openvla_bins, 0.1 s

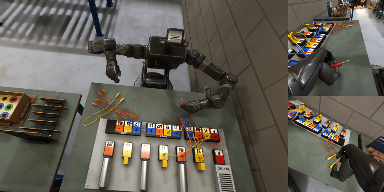R -163 -114 908, 18 48 86, -7 88 -48, 12, tips 18 27 106, 17 66 108, 7 43 74, -10 40 66, -21 39 59. L 284 60 983, -29 0 96, 89 -36 27, 1, tips 18 -35 106, 19 -56 108, 7 -45 63, -10 -42 56, -22 -41 51. Base. Camera 1742, 8 -47 -88

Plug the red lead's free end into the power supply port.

128 128 128 128 128 128 34 128 128 128 128 128 128 128 128 128 128 128 128 128 128 128 130 127 121 121 130 124 0 128 128 128 128 128 128 128 128 128 128 128 128 128 128 128 128 128 128
